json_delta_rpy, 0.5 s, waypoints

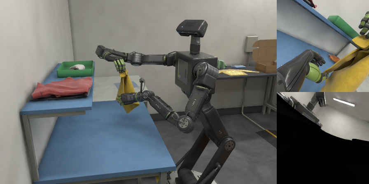R 480 -143 1195, -29 37 -88, -53 70 47, 3, tips 18 41 123, 21 60 125, 4 57 124, -13 54 122, -28 56 109. L 486 -92 1029, 13 -93 -34, -99 -14 0, 29, tips 15 -25 125, 21 -69 125, 4 -69 125, -12 -70 122, -28 -72 109. Base. Camera 719 1440 1574, -20 -93 -31, -98 22 -1

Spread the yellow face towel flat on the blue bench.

{"right": {"position": {"x": 0.0, "y": -0.3, "z": 0.5}, "grip": 0.00, "thumb": {"thumb_x": -2.0, "thumb_y": 7.7, "thumb_z": -2.9}, "index": {"index_x": 0.4, "index_y": -6.9, "index_z": -2.4}, "middle": {"middle_x": 0.1, "middle_y": -0.8, "middle_z": -0.2}, "ring": {"ring_x": 0.0, "ring_y": -0.1, "ring_z": 0.0}, "little": {"little_x": 0.1, "little_y": 0.0, "little_z": 0.0}}, "left": {"position": {"x": 1.6, "y": -22.4, "z": -5.7}, "rotation": {"roll": 0.0, "pitch": 0.0, "yaw": 0.1}, "grip": 0.21, "thumb": {"thumb_x": 0.0, "thumb_y": -5.6, "thumb_z": -0.5}, "index": {"index_x": 0.0, "index_y": 4.1, "index_z": 0.0}, "middle": {"middle_x": 0.0, "middle_y": 4.5, "middle_z": 0.0}, "ring": {"ring_x": 0.0, "ring_y": 5.5, "ring_z": 0.0}, "little": {"little_x": 0.0, "little_y": 5.5, "little_z": 0.0}}}
